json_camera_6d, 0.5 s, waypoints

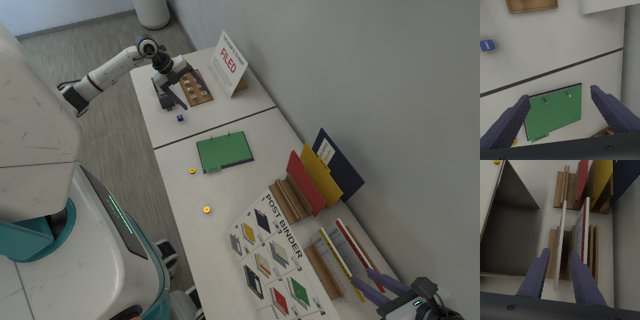R 304 289 587, -18 4 98, 92 -34 19, 35. L -178 -248 968, 47 46 75, 83 -53 -20, 102. Base. Camera 887, -1 -51 -86
{"right": {"position": [0.304, 0.289, 0.587], "rotation": [-0.338, -0.941, -0.023, 0.923, -0.336, 0.188], "gripper": 0.035}, "left": {"position": [-0.178, -0.248, 0.968], "rotation": [-0.307, -0.716, 0.627, 0.828, -0.526, -0.195], "gripper": 0.102}, "base": [0.000, 0.000, 0.000]}

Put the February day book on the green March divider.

{"right": {"position": [0.312, 0.314, 0.607], "rotation": [-0.373, -0.926, 0.064, 0.913, -0.354, 0.202], "gripper": 0.035}, "left": {"position": [-0.178, -0.248, 0.968], "rotation": [-0.307, -0.715, 0.628, 0.828, -0.526, -0.195], "gripper": 0.102}, "base": [0.000, 0.000, 0.000]}
